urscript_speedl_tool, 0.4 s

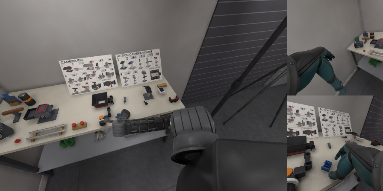R -164 686 447, -37 86 35, 46 -16 87, 30, tips 15 16 124, 15 78 125, 6 44 74, -10 40 66. L -476 295 -128, -12 98 16, 98 14 -12, 96, tips 15 12 123, 21 -106 124, 4 -106 125, -13 -107 122. Base. Head -86 46. Camera 1571, 0 72 69, 100 0 0

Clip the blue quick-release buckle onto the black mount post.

speedl(in_tool([0.040, 0.007, 0.047, 0.02, -0.01, 0.01]), a=5) # right
rq_move(175) # right
set_thumb([0.000, 0.000, 0.000]) # right
set_index([0.000, 0.000, 0.000]) # right
set_middle([0.000, 0.000, 0.000]) # right
set_ring([0.000, 0.000, 0.000]) # right
speedl(in_tool([0.000, 0.000, 0.000, 0.00, 0.00, 0.00]), a=5) # left
rq_move(0) # left
set_thumb([0.000, 0.000, 0.000]) # left
set_index([0.000, 0.000, 0.000]) # left
set_middle([0.000, 0.000, 0.000]) # left
set_ring([0.000, 0.000, 0.000]) # left
set_base([0.000, 0.000, 0.000])
set_head([0.00, 0.00])
